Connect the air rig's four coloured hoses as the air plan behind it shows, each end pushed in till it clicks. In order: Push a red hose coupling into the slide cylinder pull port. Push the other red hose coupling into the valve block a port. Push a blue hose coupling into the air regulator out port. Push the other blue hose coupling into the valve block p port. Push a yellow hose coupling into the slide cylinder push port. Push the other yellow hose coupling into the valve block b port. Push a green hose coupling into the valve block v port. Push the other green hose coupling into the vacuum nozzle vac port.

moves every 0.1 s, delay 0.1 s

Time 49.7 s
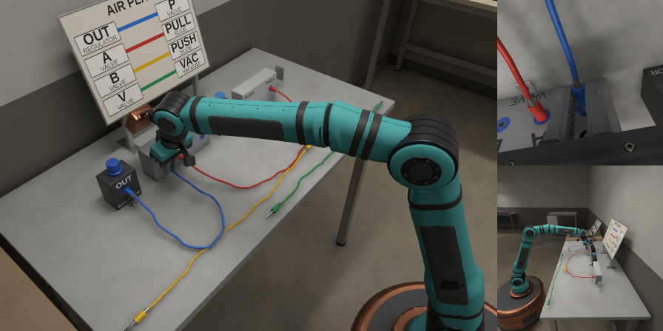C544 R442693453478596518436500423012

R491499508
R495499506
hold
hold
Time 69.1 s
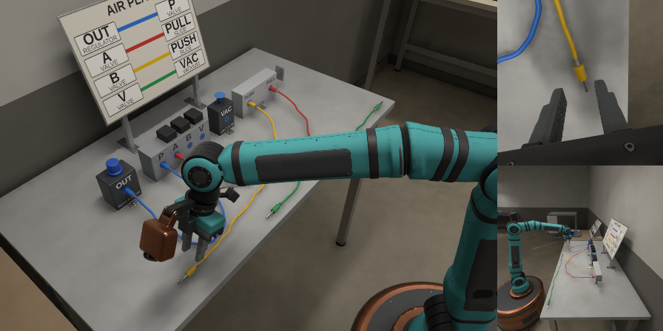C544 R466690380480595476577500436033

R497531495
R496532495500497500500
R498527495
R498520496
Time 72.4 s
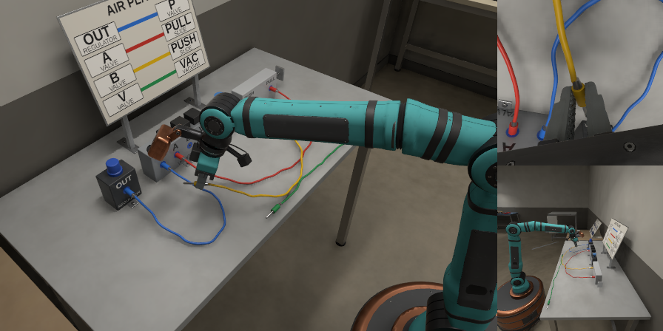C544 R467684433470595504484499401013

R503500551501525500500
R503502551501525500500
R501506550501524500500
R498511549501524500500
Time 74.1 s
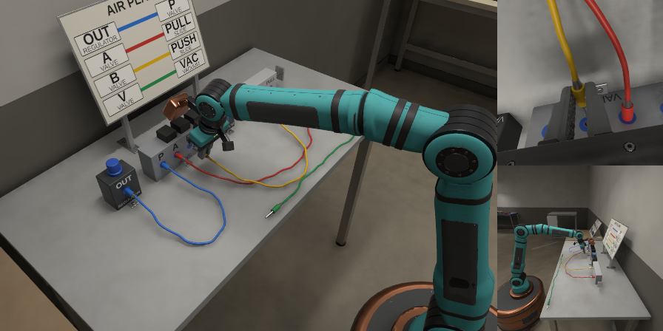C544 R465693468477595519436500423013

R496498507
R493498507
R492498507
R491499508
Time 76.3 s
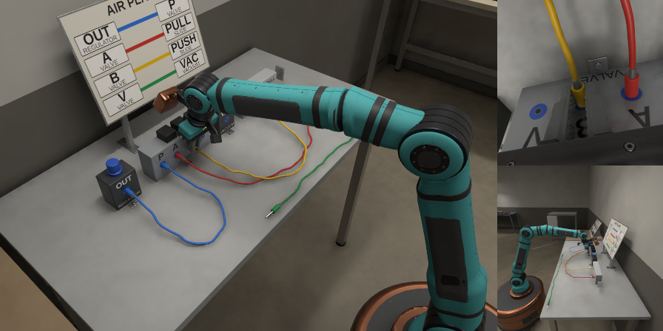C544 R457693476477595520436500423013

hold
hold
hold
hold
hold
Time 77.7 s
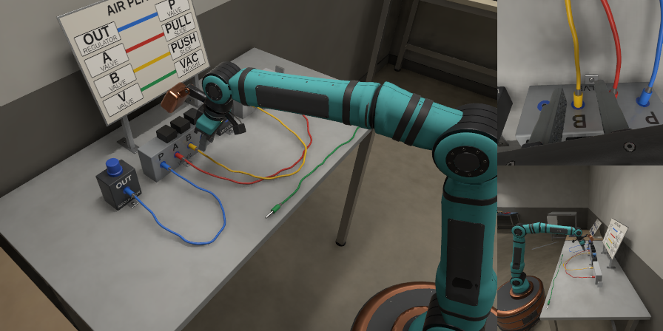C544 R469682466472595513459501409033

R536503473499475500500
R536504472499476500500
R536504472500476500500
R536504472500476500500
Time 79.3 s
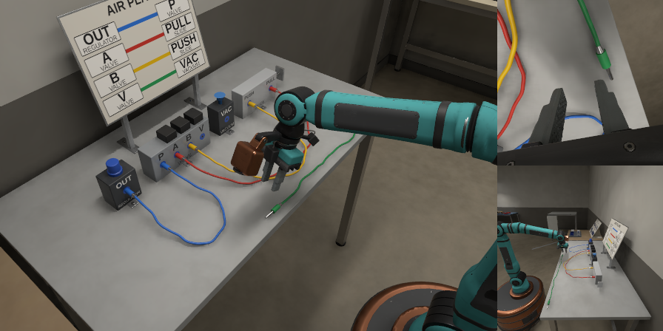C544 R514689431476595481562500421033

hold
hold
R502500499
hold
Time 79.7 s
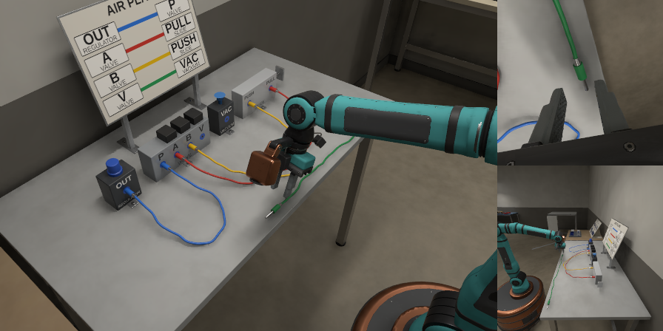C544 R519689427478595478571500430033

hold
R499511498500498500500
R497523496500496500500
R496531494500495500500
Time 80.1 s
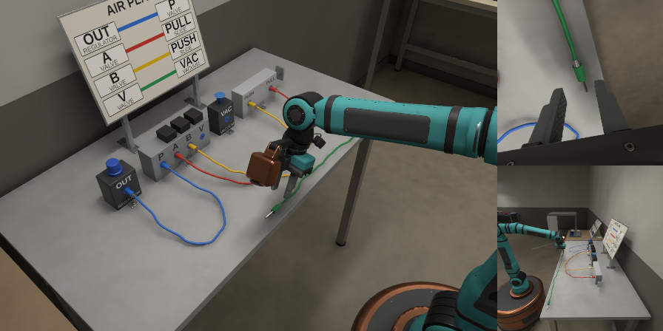C544 R519691427479595477572500431033

R495532494501496500500
R497527494
R498521496
R499513497500499500500
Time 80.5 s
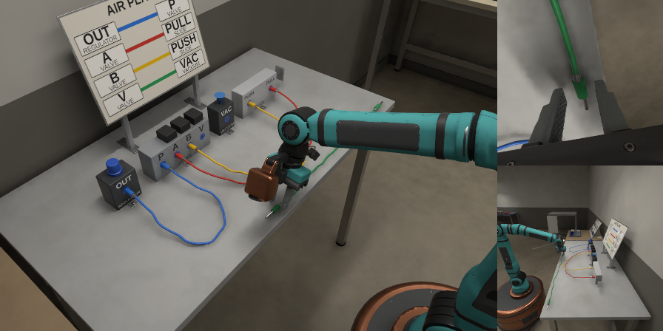C544 R517701425480595477575500434033

hold
hold
hold
hold
R501499500500500500467
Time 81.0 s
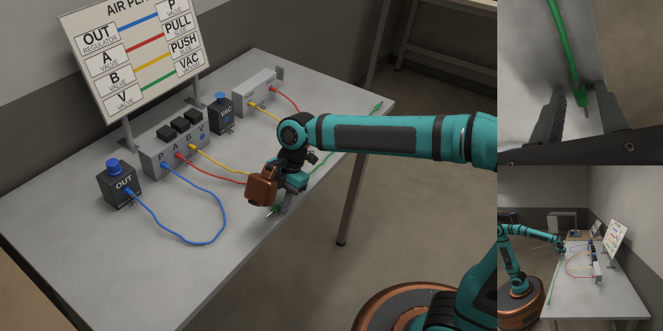C544 R517704425480595477575500434033

hold
hold
hold
R500492501500502500500
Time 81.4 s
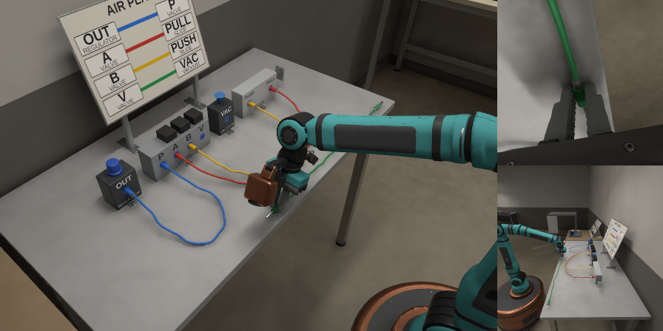C544 R517704425480595477575500434012

R498479503500506500500
R495468506500511500500
R492462509500517500500
R488462513500522501500
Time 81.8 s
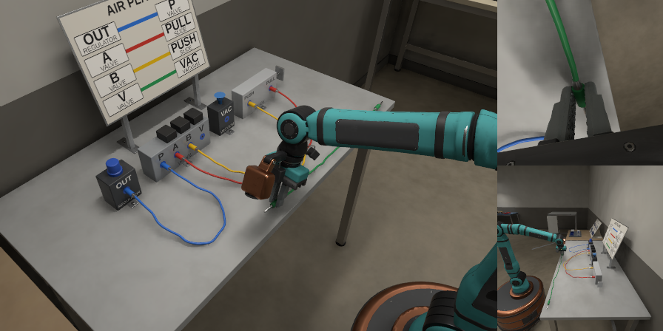C544 R516698426479595478570500429012

R485465517500524501500
R480471522500526501500
R477478526501526500500
R474485529501526500500
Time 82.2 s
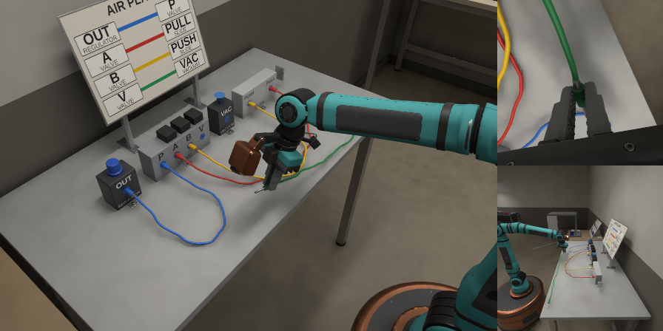C544 R511687432473595484549499413012

R472491530501526500500
R472495530501526500500
R472497531501526500500
R472498531501526501500
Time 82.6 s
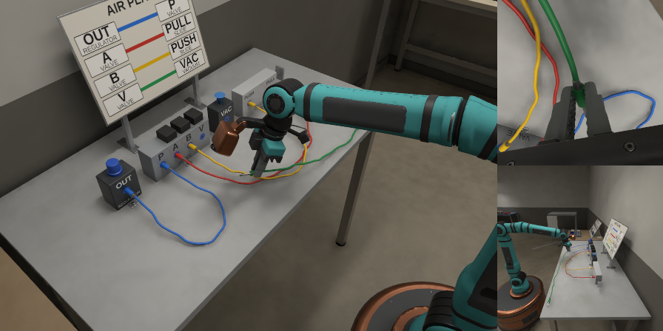C544 R502685441471595493522500403012

R472498531501525501500
R471498531501525501500
R472498531500525500500
R472498532500526500500
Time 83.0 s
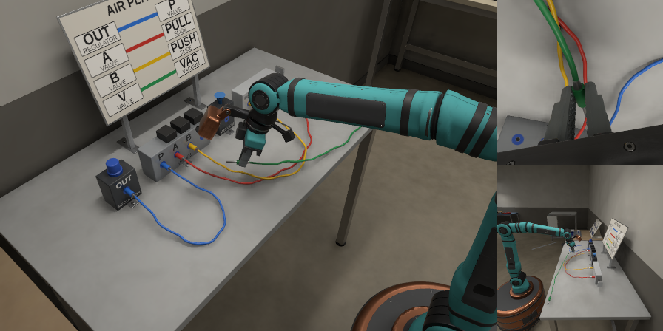C544 R493684451470595502495500400012

R472499532500526500500
R473501532501526500500
R473503532501526500500
R475507532501526501500
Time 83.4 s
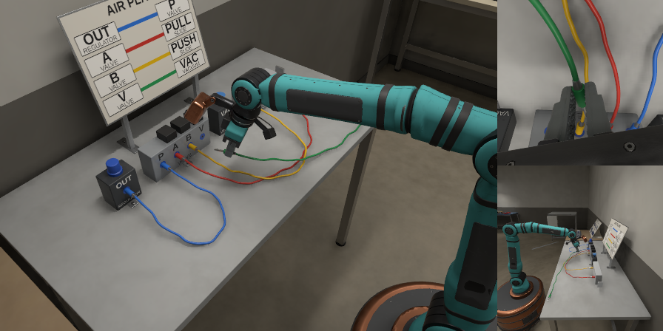C544 R484685461472595510466499406012

R476511532501526501500
R480515531501523500500
R484519528501517500500
R489518522501511500500
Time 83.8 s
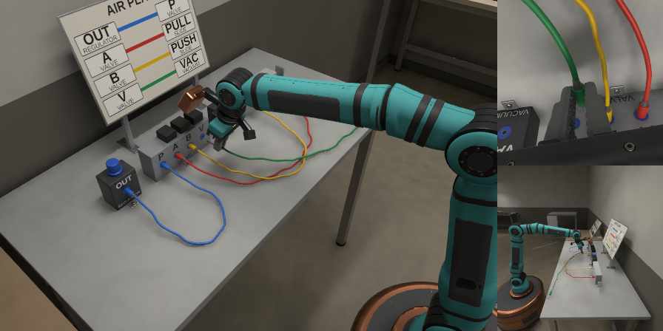C544 R475689473476595518441500420012

R494512513
R498505506
hold
hold
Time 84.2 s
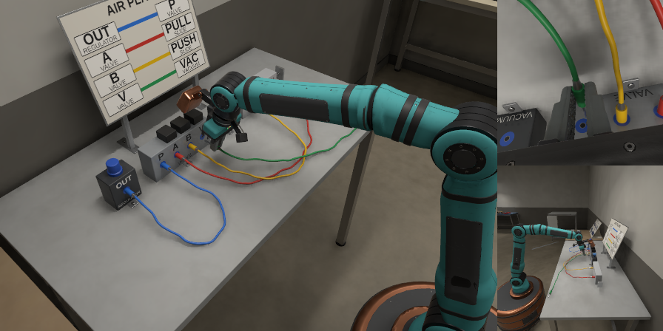C544 R474693476476595520437500423012

hold
R501499504
R502499507
R501500509
R500500509
R498499508
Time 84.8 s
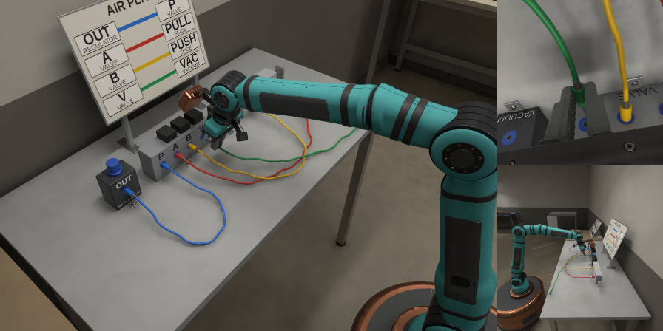C544 R474693478476595520437500423012

R495499508
R493499507
R492499507
R492498507
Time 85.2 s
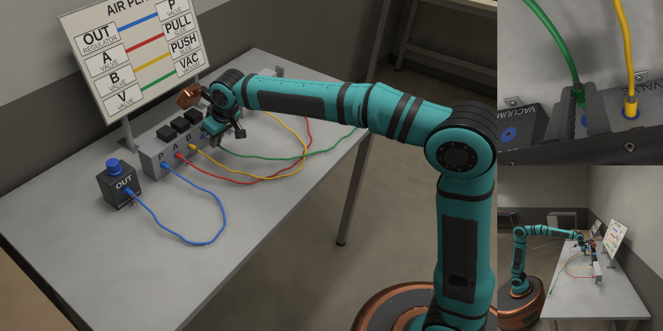C544 R472693481477595520437500422012

R491498508
R491498508
R490499508
R491499508
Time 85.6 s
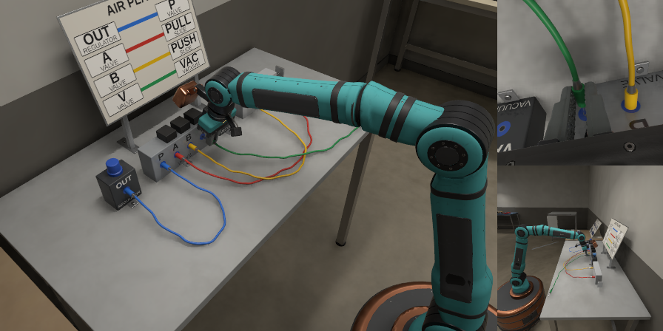C544 R469693483477595519437500422012

R489499510
R490499509
R489499510
R491500508
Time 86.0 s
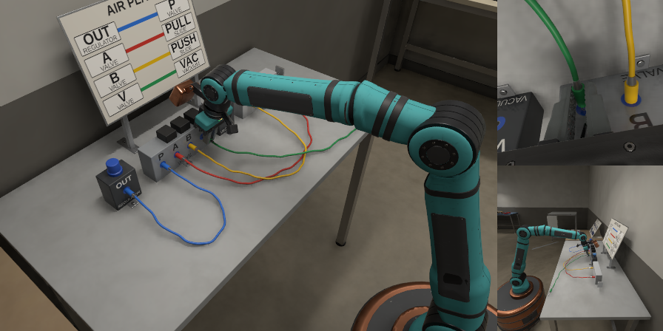C544 R467693485477596519437500422012

hold
hold
R500499501
R502499499
hold
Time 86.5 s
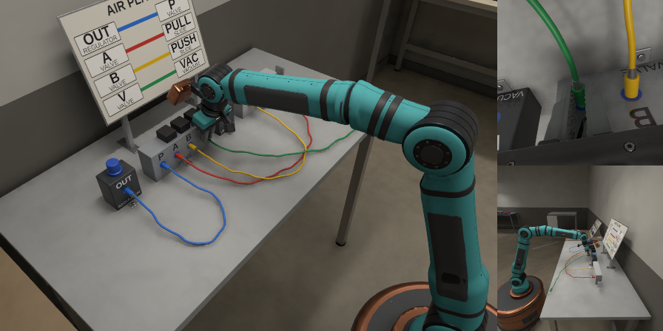C544 R466693486478596519437500423012

hold
R502499499
hold
hold
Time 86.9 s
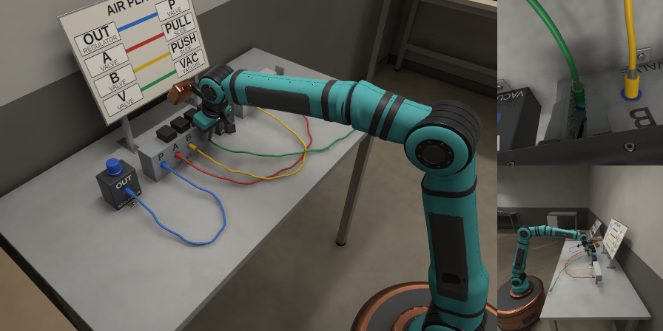C544 R466693486476595520437500422012

R502499499500500500521
hold
hold
hold
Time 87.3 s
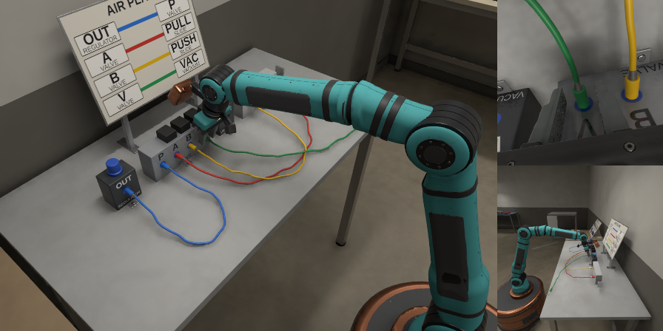C544 R466693486476595520437500422033

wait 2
R507485497500502500500
R515472494500504500500
R531464496500510500500
R546466500500516500500
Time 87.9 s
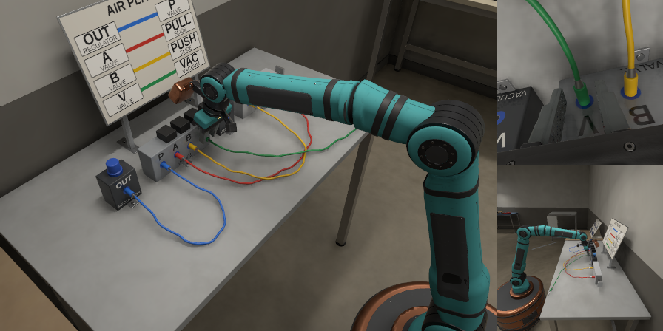C544 R467690485477595520436500424033

R559477507500521500500
R565489512500524500500
R568498515500525500500
R569502517500525500500
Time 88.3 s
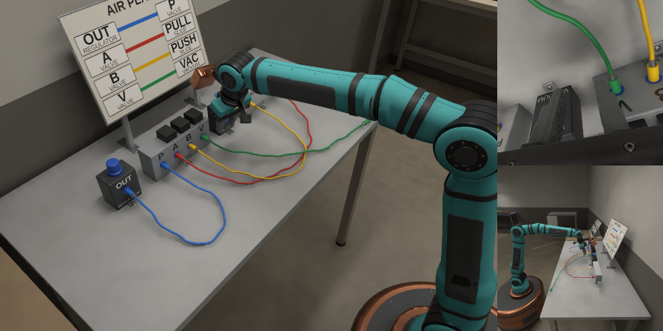C544 R483682486481595524422500438033

R569503518500525499500
R569503518500525499500
R569504518500525499500
R569505518500525499500
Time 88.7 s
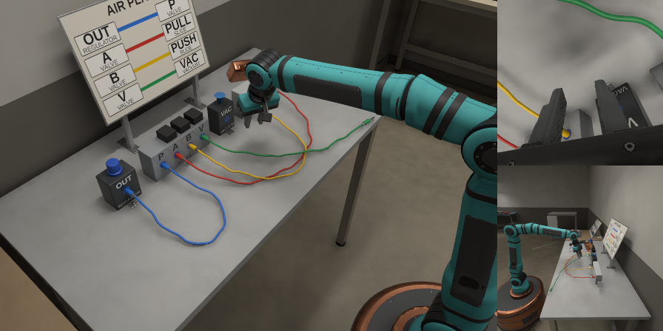C544 R505683492488595528408499461033

R570504517501525499500
R570504517501525499500
R570504517501525499500
R569504518500525499500
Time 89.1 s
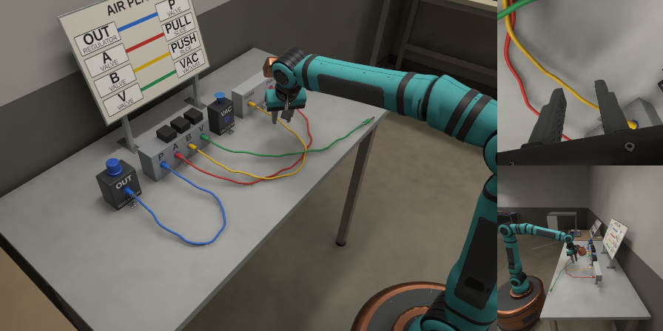C544 R526684498496595530401499488033

R569504518500525499500
R569504518500525499500
R569504517501525499500
R569504517501526499500
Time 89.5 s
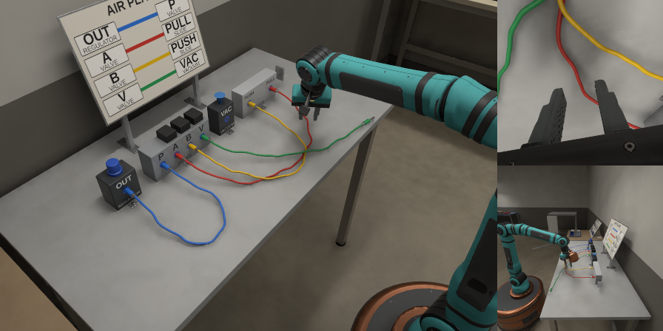C544 R548686504504595530401500515033

R569505517500526499500
R569504518500525499500
R569504518500525499500
R568504517500524499500
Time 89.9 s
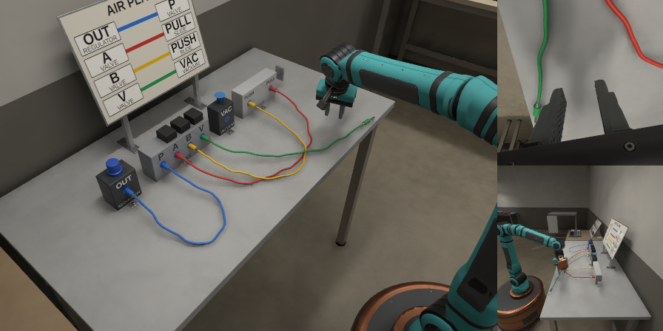C544 R572688510513595527411500545033

R561504515500522499500
R552503512500519499500
R534501508
R519500504501507499500
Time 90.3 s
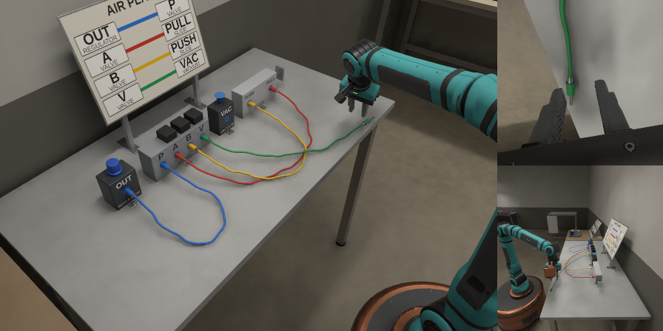C544 R589689515519595523422500563033

hold
hold
hold
hold
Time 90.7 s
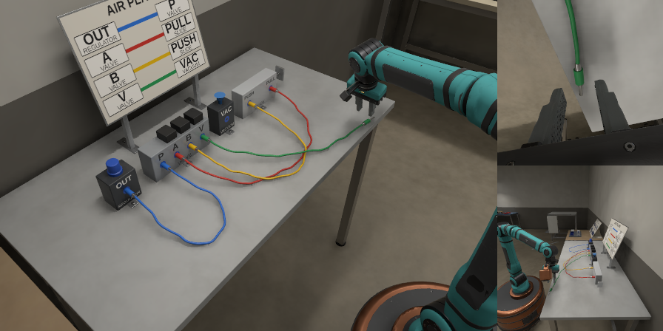C544 R594690516521595523426500568033

hold
hold
R499498498
R499498497
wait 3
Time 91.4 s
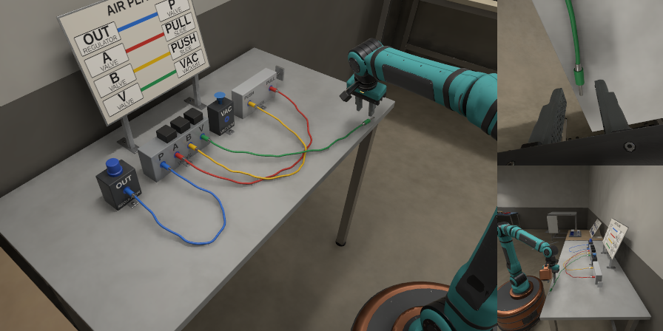C544 R594690516521595523426500567033

hold
R505510503500505500500
R509521507500509500500
R511530509500511500500
R510532508500510500500
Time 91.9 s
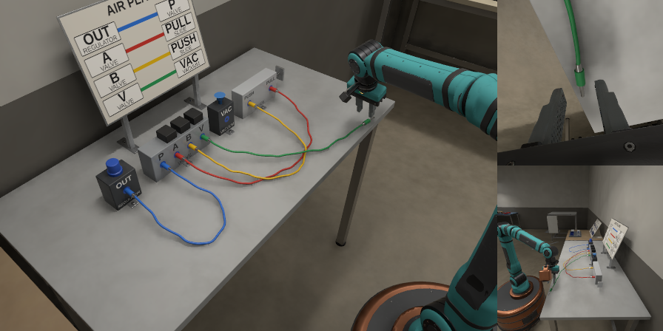C544 R595692517522595522429500570033

R508528505500507500500
R505522503
R503513501
hold
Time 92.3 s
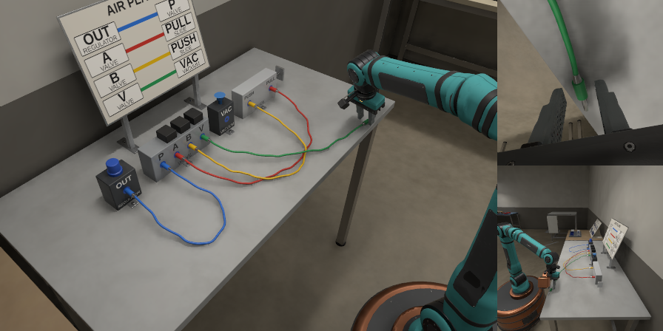C544 R597702519524595520436500576033

hold
hold
R500499499
hold
R500499499500500500467
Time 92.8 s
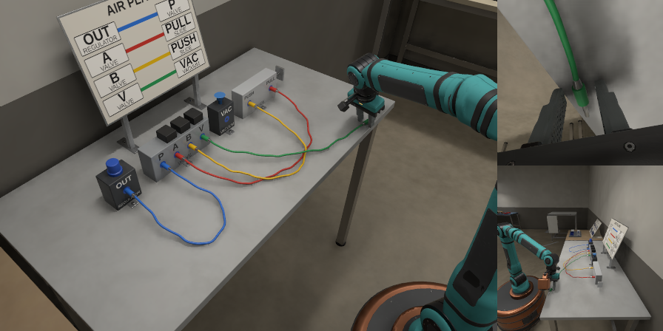C544 R598704519524595520436500577033

hold
hold
hold
R500496499
R497484498500497500500
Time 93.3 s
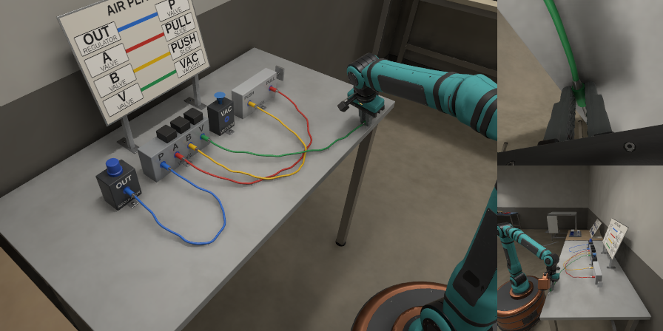C544 R598704519524595520436500577013

R493470497500493500500
R485459495500486500500
R478455494500481500500
R467459492500478500500
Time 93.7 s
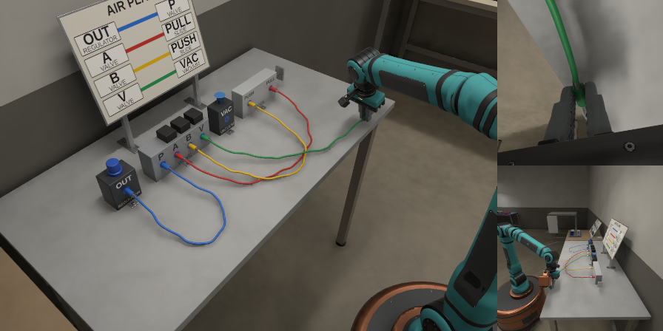C544 R596697519523595521431500572013

R459467490500476501500
R451478488500475501500
R448487487500475501500
R446493486500475501500
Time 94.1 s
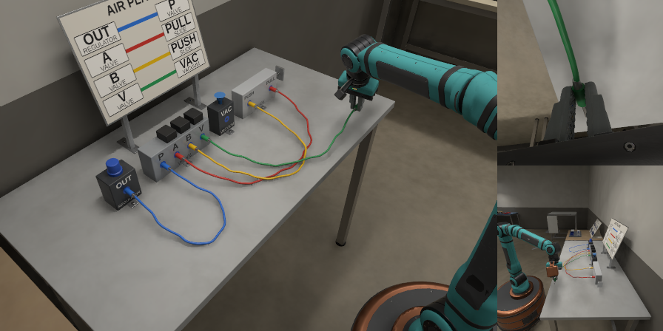C544 R584686516517595526415501553013

R445497485500475501500
R445498485500475501500
R444499485500475501500
R444499486500475501500
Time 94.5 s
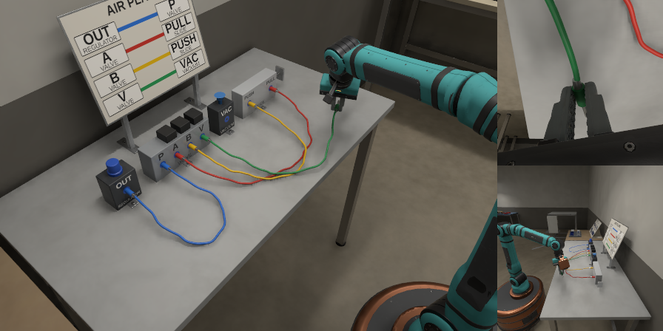C544 R567684512509595529404501527013

R444499486500475501500
R444499486500475501500
R444498486500475501500
R445498485500475501500
